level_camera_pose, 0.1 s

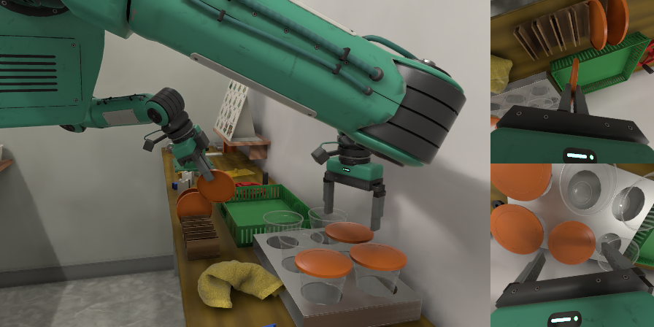R 227 305 790, 1 100 1, -62 0 79, 110. L -92 265 975, 46 86 22, 14 -32 94, 6. Base. Camera 452, 0 23 97, 100 0 0
R557576447501600501438500579110 L477566494546586522514468594006 B500500500

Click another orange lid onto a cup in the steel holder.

R554565448500600501440500580110 L479565491556579524520459589006
